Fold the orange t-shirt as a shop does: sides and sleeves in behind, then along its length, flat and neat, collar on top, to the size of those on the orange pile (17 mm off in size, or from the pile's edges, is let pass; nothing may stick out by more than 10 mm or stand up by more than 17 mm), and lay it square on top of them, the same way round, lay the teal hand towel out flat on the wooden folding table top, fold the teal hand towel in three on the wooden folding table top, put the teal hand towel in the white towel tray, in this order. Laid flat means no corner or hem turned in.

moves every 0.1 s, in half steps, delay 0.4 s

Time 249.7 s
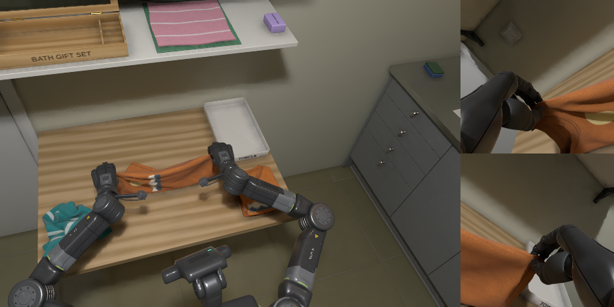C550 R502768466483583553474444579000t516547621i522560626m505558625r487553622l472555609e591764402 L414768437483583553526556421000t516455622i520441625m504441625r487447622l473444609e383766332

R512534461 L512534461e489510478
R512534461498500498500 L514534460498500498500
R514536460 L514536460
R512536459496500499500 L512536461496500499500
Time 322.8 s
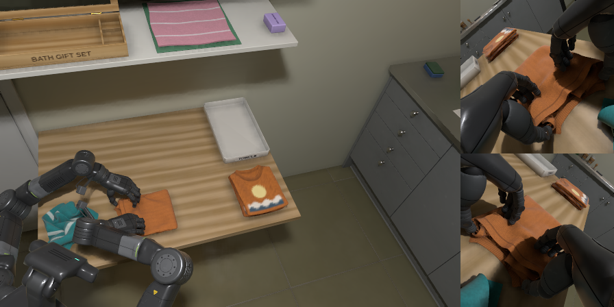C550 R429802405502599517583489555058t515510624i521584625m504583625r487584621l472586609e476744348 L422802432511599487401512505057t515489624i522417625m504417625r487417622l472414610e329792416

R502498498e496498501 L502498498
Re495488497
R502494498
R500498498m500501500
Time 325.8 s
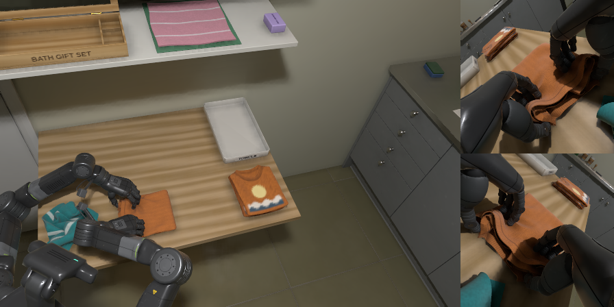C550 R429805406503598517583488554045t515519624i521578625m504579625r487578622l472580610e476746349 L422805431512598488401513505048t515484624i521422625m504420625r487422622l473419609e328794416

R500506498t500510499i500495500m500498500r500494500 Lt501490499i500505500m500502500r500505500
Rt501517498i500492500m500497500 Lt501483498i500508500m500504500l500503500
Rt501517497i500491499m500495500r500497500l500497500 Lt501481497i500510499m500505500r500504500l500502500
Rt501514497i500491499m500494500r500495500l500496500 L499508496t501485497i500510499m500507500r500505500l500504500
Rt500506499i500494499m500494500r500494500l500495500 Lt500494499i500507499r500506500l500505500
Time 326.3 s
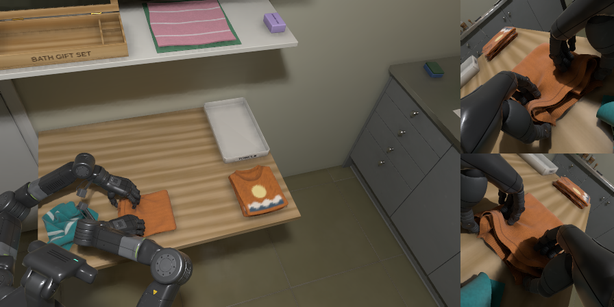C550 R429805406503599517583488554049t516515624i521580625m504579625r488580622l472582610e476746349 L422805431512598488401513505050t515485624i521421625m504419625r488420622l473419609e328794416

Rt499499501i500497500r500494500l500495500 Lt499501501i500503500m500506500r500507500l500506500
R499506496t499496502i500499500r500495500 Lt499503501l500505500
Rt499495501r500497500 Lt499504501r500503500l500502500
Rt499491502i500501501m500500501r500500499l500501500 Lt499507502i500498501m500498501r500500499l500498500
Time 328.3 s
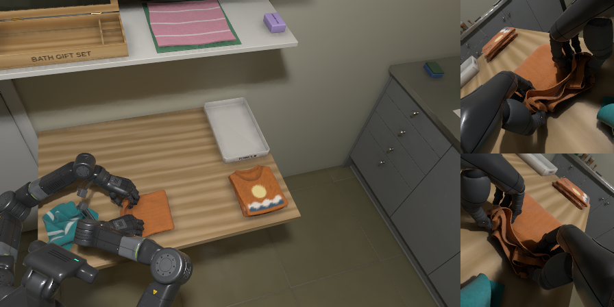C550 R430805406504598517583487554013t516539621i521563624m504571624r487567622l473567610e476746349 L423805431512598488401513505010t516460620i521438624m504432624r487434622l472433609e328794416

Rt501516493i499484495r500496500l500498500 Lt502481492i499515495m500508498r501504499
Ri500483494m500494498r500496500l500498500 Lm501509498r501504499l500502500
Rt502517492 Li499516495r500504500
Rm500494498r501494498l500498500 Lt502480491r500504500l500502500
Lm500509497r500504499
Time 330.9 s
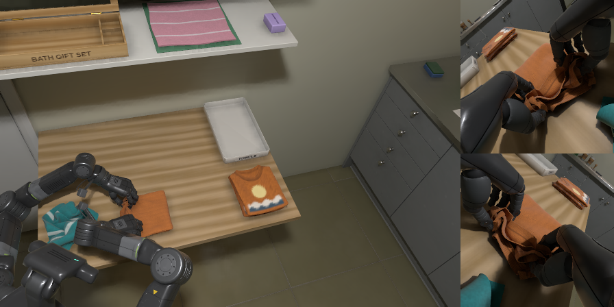C550 R430805406503598517583488554004t517544621i521562625m504564624r488560621l473560610e476746349 L423805431512598487401513505007t517460622i521439626m504437625r487441622l473442609e328793416

R501462496t502521490m500494498l500499500 L504462499
R503462497 L504462499i500519493m500509496r500502500l500501500
R506462499 L504462499
R508462498i499480493 L506462499t502476489
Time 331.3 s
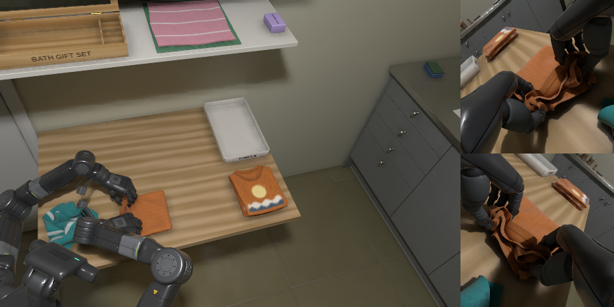C550 R430802406503599517583488555003t517544621i521562626m504562624r488558621l472559610e476744348 L422802432511599487401511505006t516460622i520439626m504438625r487444622l473443609e329792417

R508462500t502521489m501493497l500499500 L508462498
R508464500 L510464500
R510464500t502522489e501476485 L511466502i498520492m501510496
R510468500e498466480 L510468500
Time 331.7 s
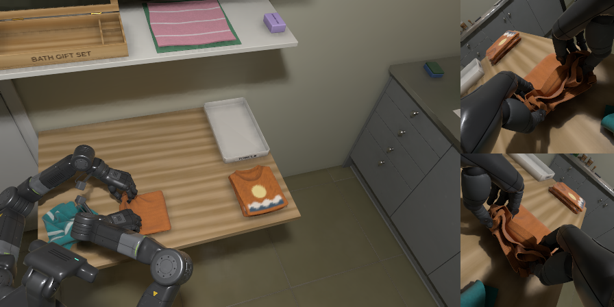C550 R430795406503599517583488555003t517544622i521562626m504562625r488558621l472558610e476741346 L423795432510599487401511505006t517460622i521439626m504438625r487445622l473444609e332789418

R510470500e498470482 L510470500
R510474500 L508476500t502475488
R508480498 L508480500
R504488499
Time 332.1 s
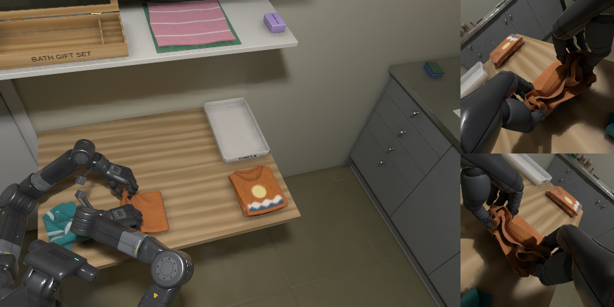C550 R431788406503599517583489555003t516544622i519562626m505562624r488558621l472557609e477737344 L424788432510599487401511505006t517459623i521439626m504439625r487445622l473444609e336785419

hold
hold
R499498496500498500500 Lr500501500
hold
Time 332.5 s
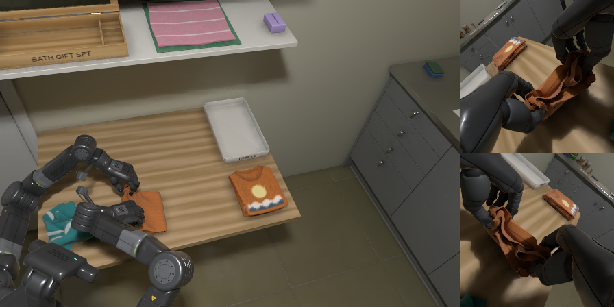C550 R433783406503599517583489555003t516544622i519562626m505562624r488558621l472557609e477733341 L426783433510599487401511505005t516459623i520439626m504439625r487446622l473444609e339783420

hold
R502500498
Ll500501500
hold
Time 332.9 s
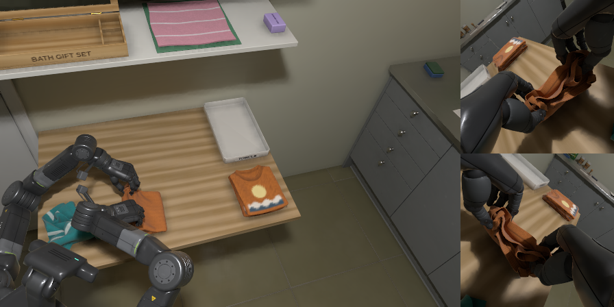C550 R433783407503599517583489555003t516544622i519562626m505562624r488558621l472557609e477732341 L426783433510599487401511505005t516459623i520439626m504439625r487446622l473444609e339782420

R502500498 L500500498
hold
hold
hold
R503488497t502519491i501481493m500494498 L506488499t502478490i500518493m500509496
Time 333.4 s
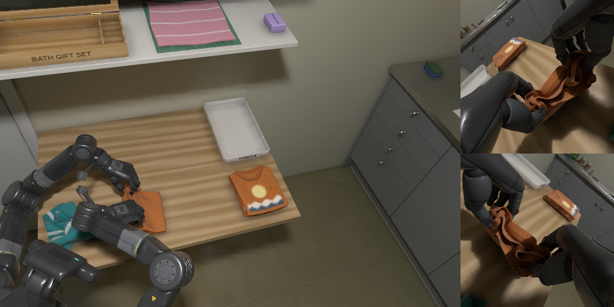C550 R433783407502599517583489555003t516544622i519562626m505562624r488558621l472557609e477733341 L426783433510599487401511505005t516459623i520439626m504439625r487446622l473445609e339783420

R508480498t501514494i501484495m500496499 L510480500t501483493i500516495m500507497
R510472500t500512496i500486496r500500501 L515472501500500502500t501486495i500514496m500506498
R512472499500502502500t500511496l500499500 L515470501t500487495i499513496
R512468499r500499500 L514468499r501501500
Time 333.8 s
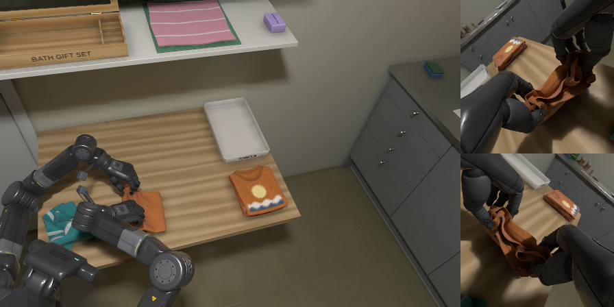C550 R433783407502599517583489555003t516544622i520562626m505562624r488558621l472557609e477733341 L426783433510599487401511505005t516459623i520439626m504439625r487446622l473445609e339783420

R512466499t500513495r500498499 L514464499i499513496
R512464497i499486495m500495498 L514464499t501483494i499514495m500507497
R514462497t501517493i499484494m500494498 L514460499t501479492i499516494m500508497
R516460497t502524488i499480492m500493497r500498499 L514462497t502474488i498519492m500510496
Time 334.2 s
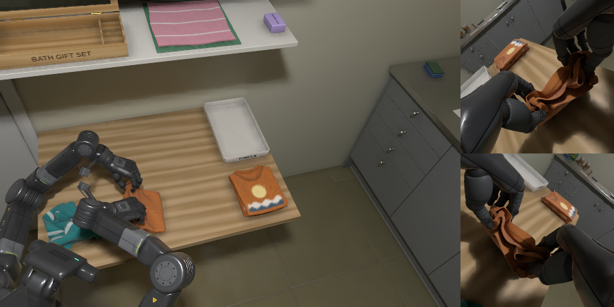C550 R435778407502599517583489555004t517542623i521561627m505562625r488558622l472557610e478731340 L429778434509599487401510505007t517461623i522440626m504439626r487446622l473445609e343780421

R514460497t502525488m500492497 L511458496t502473487i498520492r500501499l500501500
R514458497498498502500i499479492l500499500 L509458494500498500500t502473487
R515456495498496502500 L506456490500496500500m501510496r500501500
R518454490500492502500t502525487 L505452485500490502500t502473487i499521492r500501500
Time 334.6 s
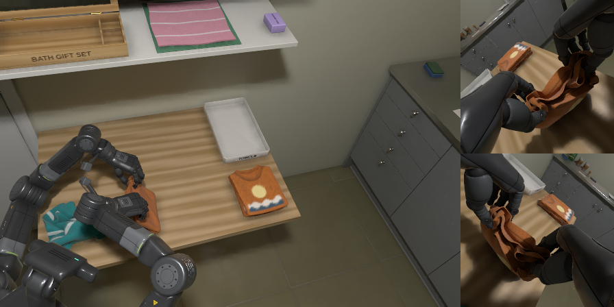C550 R438772407502599516583489555003t517543623i521561627m504561625r488557621l472556609e479729337 L431772434509599487401510505006t517461624i522440626m504439626r488446622l473445609e347776421

R519452484500488500500 L506450480500488502500e507464496
R520450477500486502500 L507448474500486502500m501511495r500502500l500501500
R519450473500486502500 L505450468500486502500t502472486
R518458471500486502500 L505458466500486502500
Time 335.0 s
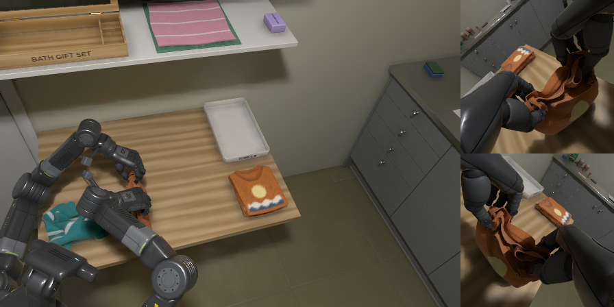C550 R440764407500599516582491556003t518543623i522561627m504561625r487557620l472556609e480727335 L433764433509599487401510503005t516460623i521440626m503440626r488447622l472446609e351771421

R516466470500486500500 L505466464498486500500
R514478470500482500500m500492496 L505478464498482500500
R512486469500480500500 L504486462500480500500
R510492469498478500500 L500490461500478500500
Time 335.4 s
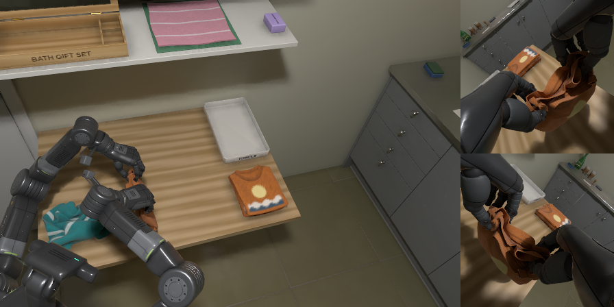C550 R444755403498599516577491563003t518543623i522561627m504561625r487556620l472555609e484724329 L434755428509599488401508494005t517460624i524441627m504439626r488448622l472447609e352764420

R507492468500478500500 L495490460500478500500
R505492468500478500500 L493492459500478500500
R505492468500478500500 L491494457500478500500
R505494468498478502500 L488494455500480500500
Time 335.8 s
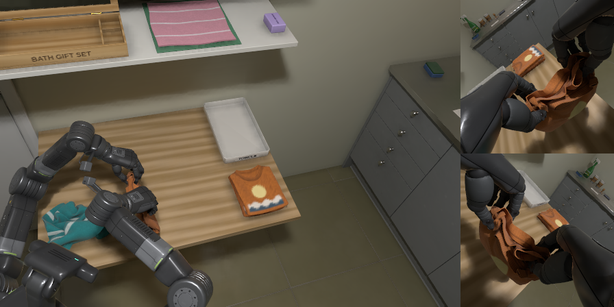C550 R446751398496599515569491572003t518543623i522561627m504561625r487556620l472555609e490724324 L435751422510599488402508482005t517460623i524441627m504439626r488448622l472447609e352761420

R503494467500478502500 L486494454500480500500
R501494467500480500500 L484494454500480502500
R499494467500480500500 L484494454500480502500
R499496467500482500500 L482494455500480500500e489478494
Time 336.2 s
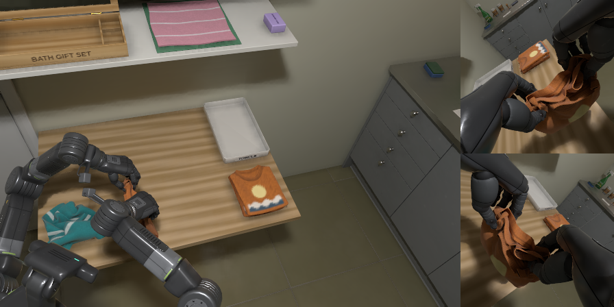C550 R448750392494599514557492581003t519543623i522561627m504560625r487556620l472555609e496726319 L433750414512599490406508467005t516460623i524441627m504439626r488448622l472447609e350759419

R499496467500482500500 L482496455500482500500
R498496470500482500500 L480496457500484500500
R496496470500484500500 L481496459500486500500
R494498473500486500500 L481496461500486500500
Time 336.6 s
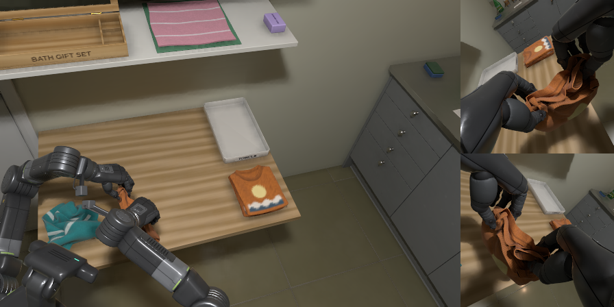C550 R448749386491599513546492588002t519543623i522561627m504560625r487556620l472555609e501728315 L430749406513599492411508455005t515460623i524441627m504439626r488448622l472447609e348757419

R494498475500486500500 L483496461500486500500
R495498477498486500500e511504483 L484496465500488502500e494478493
R495498478500488500500e509504486 L487498468500490502500e490476492
R497496484 L489498480
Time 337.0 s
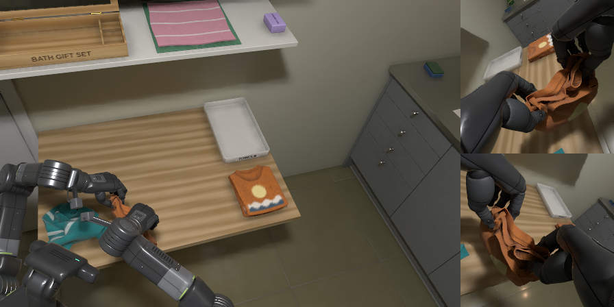C550 R447749381490599513536492593002t519543623i522561627m504560625r487556620l472555609e505731311 L427749398514599493417508446005t515460623i524441627m504439626r488448622l472447609e346753418

L496498491500496500500
R500498498
hold
hold
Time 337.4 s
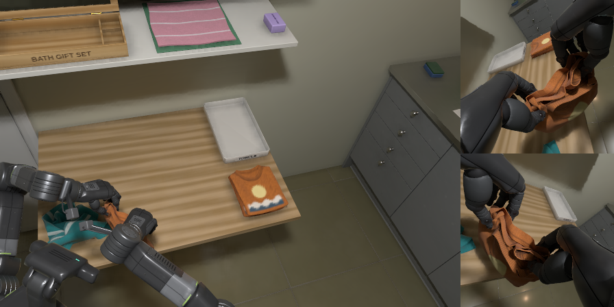C550 R446749377489599512528492596002t520543623i522561627m504560625r487556620l472555609e507732308 L424749392514599495421508439005t515460623i524441627m504439626r488448622l472447609e344749416

hold
hold
R498496498 L497496497
R498496498
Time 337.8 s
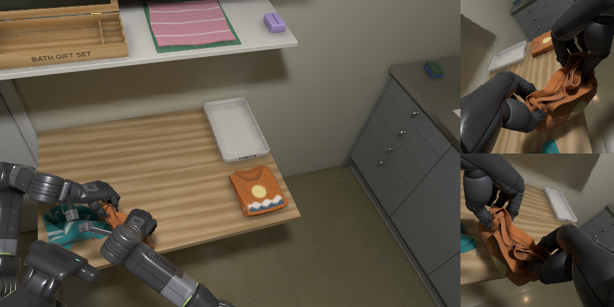C550 R446749377489599512528492596002t520543623i522561627m504560625r487556620l472555609e508732308 L424749392514599494422508438005t515460623i524441627m504439626r488448622l472447609e344748416

hold
hold
hold
hold
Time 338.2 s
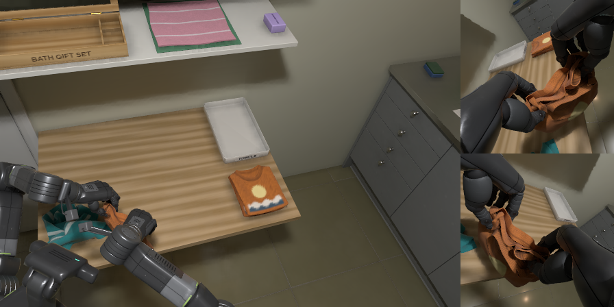C550 R446749376489599512528492596002t520543623i522561627m504560625r487556620l472555609e508732308 L424749392514599495422508438005t515460623i524441627m504439626r488448622l472447609e344748416

hold
hold
hold
hold
hold
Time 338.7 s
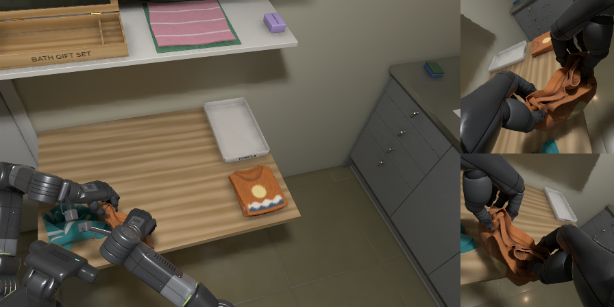C550 R446749376489599512528492596002t520543623i522561627m504560625r487556620l472555609e507732308 L424749391514599495422508438005t515460623i524441627m504439626r488448622l472447609e344748416

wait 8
B501497502
B502492505
B504487508
B505482510
B507476513
B508472516
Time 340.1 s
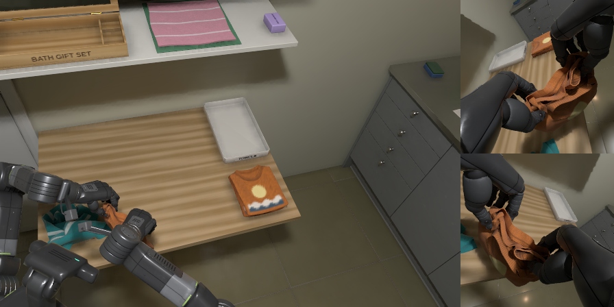C550 R446749377489599512527492596002t520543623i522561627m504560625r487556620l472555609e508732308 L424749392514599495422508438005t515460623i524441627m504439626r488448622l472447609e344748416

R501496496 B509468520
B511463523
B513458525
B514454527
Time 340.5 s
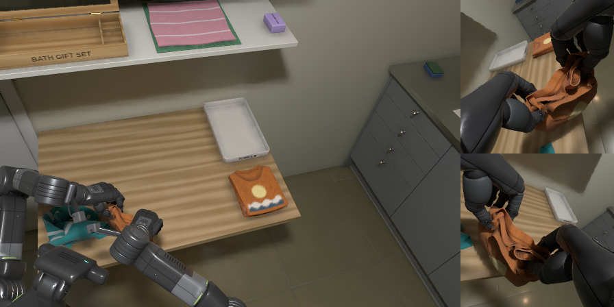C550 R452749376489599511524492597002t520543623i522561627m504560625r487556620l472555609e514732310 L429749390515599495424508436005t515460623i524441627m504439626r488448622l472447609e348748412

B514451529
B516447531
B517444533
B519440536
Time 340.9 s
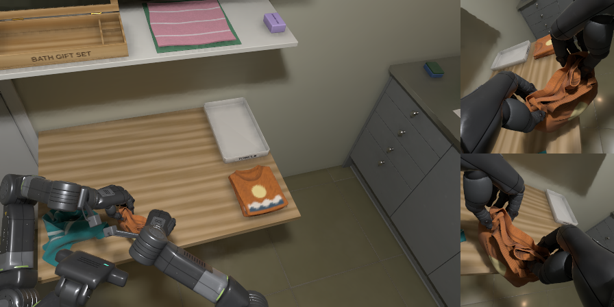C550 R461749376488599511517492598002t520543623i522561627m504560625r487556620l472555609e528732314 L438749389515599496429508430005t514460623i524441627m504439626r488448622l472447609e355748406

B519438537
B520436538
B521433540
B522431542
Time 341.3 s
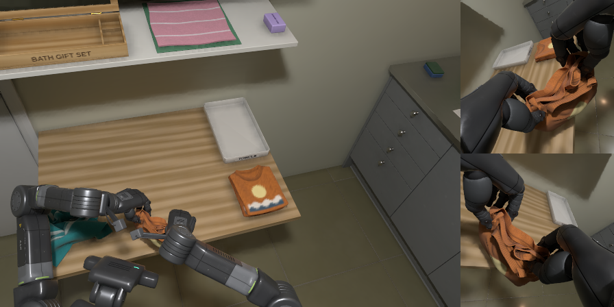C550 R476749377487599509508492599002t520543623i522561627m504560625r487556620l472555609e547732321 L451749387515599497435508424005t514460623i524441627m504439626r487448622l472447609e367748397

B522430542
B523428543
B523427543
B523427543
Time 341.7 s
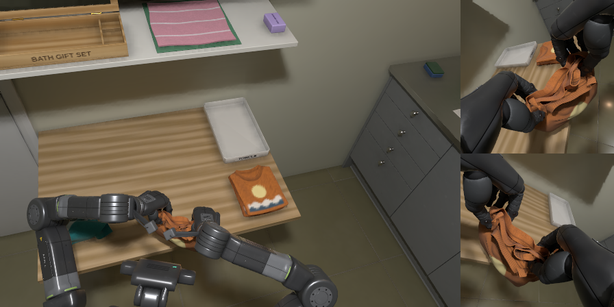C550 R491749380486599508498492600002t520543623i522561627m504560624r488556620l472555609e570732332 L465749388515599499443508418005t514460623i524441627m504439626r487448622l472447609e382748387

B523427543
B524427544
B523428544
B523428543
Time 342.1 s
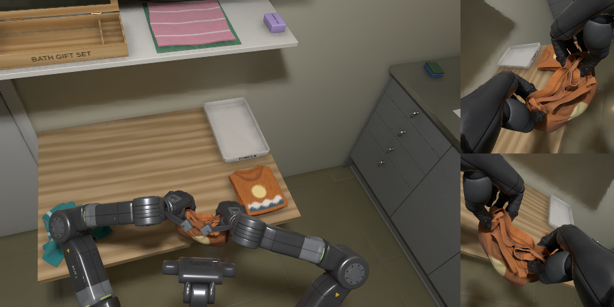C550 R512749386485599506484492598002t520543623i522561627m504559624r488556620l472555609e593732348 L485749390515599501455508411005t513460623i524441627m504439626r487448623l472447609e400748379

B522429543
B522430542
B521432541
B520435538
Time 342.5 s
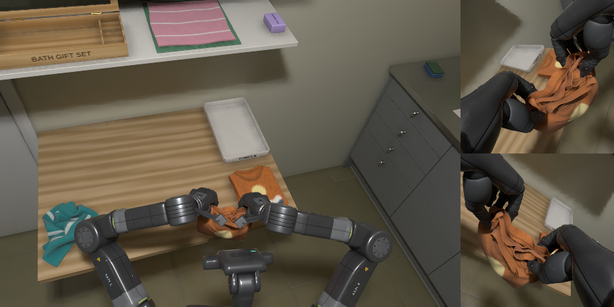C550 R529749394485599504472492595002t521543623i522561627m504559624r488556620l472555609e615732367 L503749395515599503467508406005t513460623i524442627m504439627r487447623l472447609e420748373

B520437538
B519439536
B518443534
B516446532
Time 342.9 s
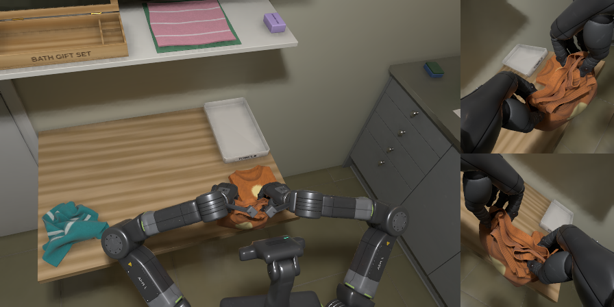C550 R545749404484599502460492591002t521543623i522561627m504559624r488556620l472555609e634732388 L519749401514599505479508403005t512460623i524442627m504438627r487447623l472447609e439748369

B515450530
B514454527
B513458525
Lt507472487 B511461523
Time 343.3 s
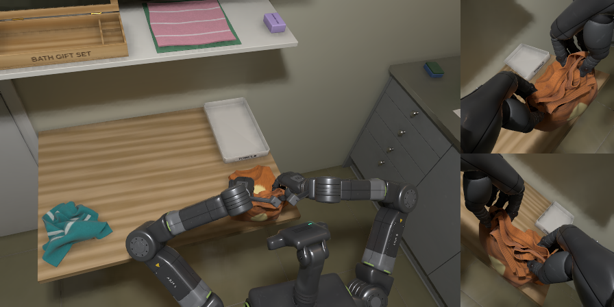C550 R558749414484599500451492587002t521543623i522561627m504559624r488556620l472555609e648732408 L532749409514599506489508401005t512460623i524442626m504438627r487447623l472447609e456748368

B510466520
Ri498478491 B509471518
B507475515
B505480512
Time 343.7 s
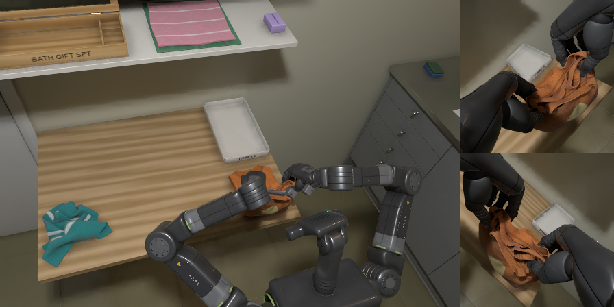C550 R566749422484599499444492582002t521544623i522561627m504559624r488556620l472555609e657732424 L541749415513599507497508400005t512460623i524442626m504438627r487447623l472447609e469748369

Lm500513495 B504485509
B503490506
Li496520492
Lm501513494r500503499l500501500
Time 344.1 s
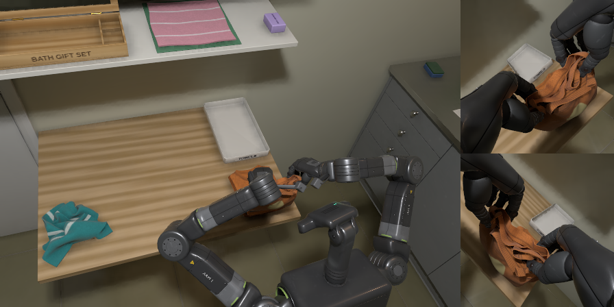C550 R571749428484599498440492580002t522543623i524561627m504559624r488556620l472555609e662732435 L546749419513599508502508400005t511460623i524442626m504438627r487447623l472447609e478748370

hold
Lt507470486
hold
hold
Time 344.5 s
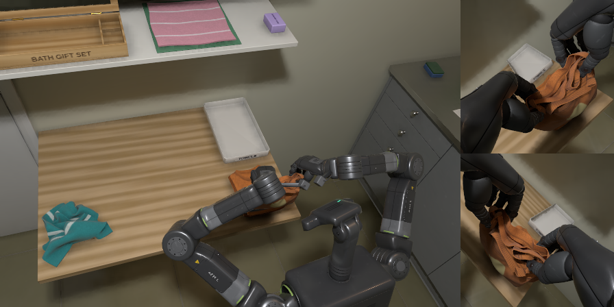C550 R573749429484599498439492579002t522543623i524561627m504559624r488556620l472555609e664732439 L548749420513599508504508400005t511460623i525443626m503438627r487447623l472447609e481748370

Lm501514494
hold
hold
hold
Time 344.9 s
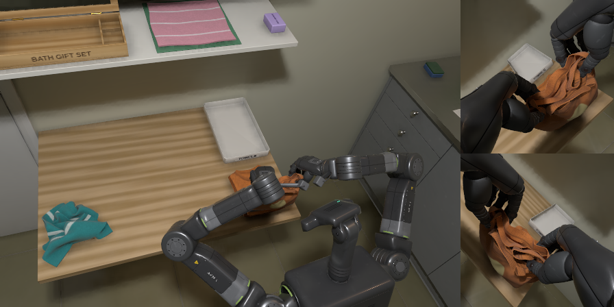C550 R573749429484599498439492579002t522543623i524561627m504559624r488556620l472555609e664732439 L547749420513599508504508400004t512461624i528445626m504438627r487448622l472448609e481748370

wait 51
R501506504498500498500t496519491i496482493m501495498 L501506504498500498500
R502514510496500499500t497521490i496481492 L502514508496500499500
R501520516493498497500t497524488i497479492m501494498 L499522515493500497500
R500522518493498497500t499525488i499478492 L499522516493500497500
R498524519491498498500 L496524519493498495500
R496524521491500498500t499525487i499477491m500494497l500499500 L494524522491498498500
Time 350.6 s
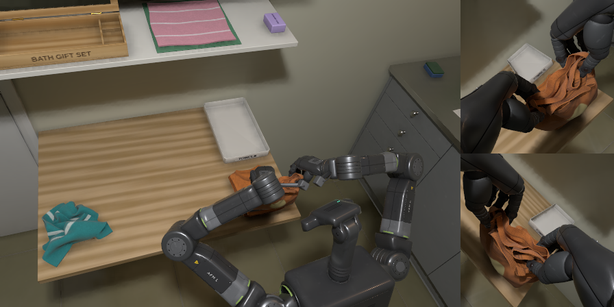C550 R573749429484599498439492579002t522543623i524561627m504559624r488556620l472555609e664732439 L547749420513599508504508400004t512461624i528445626m504438627r487448622l472448609e481748370

R493526524491500498500m500493497 L493524524491500498500
R492526528491500496500 L491524526491500498500
R488526531491500496500 L488526531491500496500
R489526533491500496500t500525487 L487528534491500496500
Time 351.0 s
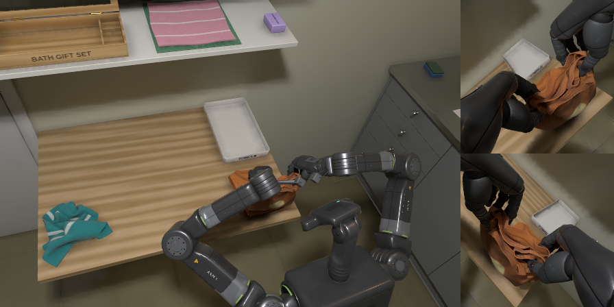C550 R572754433486599493438497578002t521544623i520561627m504559625r488556620l472555609e664736441 L547754424515599503504503400004t512461624i528445626m504438627r487448622l472448609e480751372

R487528534491500498500 L487528534491500496500
R489528533491500498500 L489528533491500496500
R487528536489500496500 L489528535491500496500
R488530537489500496500 L488530537489500498500
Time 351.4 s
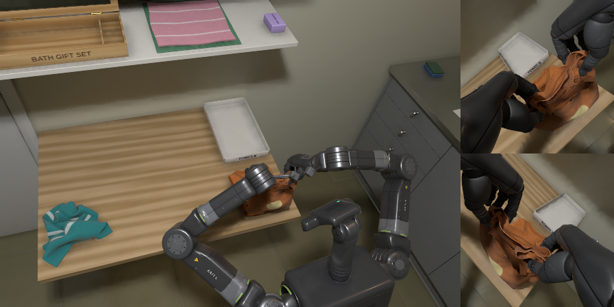C550 R571759438489598486438504578001t519544623i517561627m504558624r488555620l472555609e663740443 L545759429517598497504496400004t512461624i528445626m504438627r487448622l472448609e481755374

R486530538489500496500 L486528538489500498500
R488530537491500496500 L485528536489500496500
R488530537491500496500 L487530536491500496500
R489530535489500496500 L487532536489500496500
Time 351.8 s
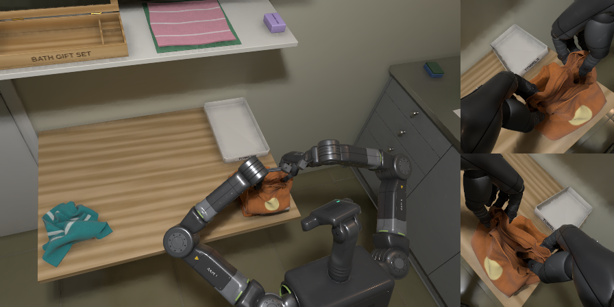C550 R568765445491598480438510578001t519544623i517561627m504558624r488555620l472555609e661744446 L543765436520597490504489401004t512461624i528445626m504439627r487449622l472448609e481759376

R489532535487502497500 L487532536489498496500
R489532535487500497500 L489530533489498494500
R489530533489500496500 L488530531489500496500i492516493
R488530531489500496500e477512505 L488530531489500496500e514508517
